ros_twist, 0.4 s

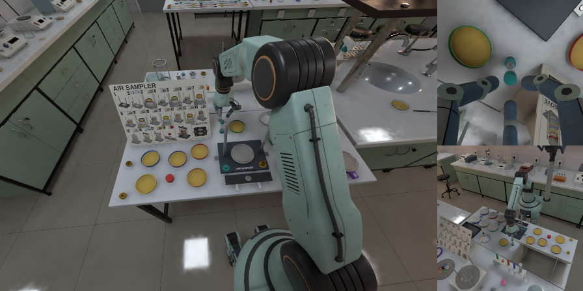R 576 62 126, 0 0 -100, 1 100 0, 33, tips 0 -25 147, 21 12 147, -21 12 147. Base. Head -12 56. Camera 42 195 679, 55 -12 -83, -21 -98 0

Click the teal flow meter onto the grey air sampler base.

twist: {linear: {x: 0.000, y: -0.001, z: -0.083}, angular: {x: 0.00, y: 0.00, z: 0.00}}
gripper: {position: 0.022}
thumb: {thumb_x: 0.000, thumb_y: 0.013, thumb_z: 0.000}
index: {index_x: -0.009, index_y: -0.006, index_z: 0.000}
middle: {middle_x: 0.013, middle_y: -0.008, middle_z: 0.000}
cmd_vel: {linear: {x: 0.000, y: 0.000}, angular: {z: 0.000}}
head: {pan: 0.00, tilt: 0.00}
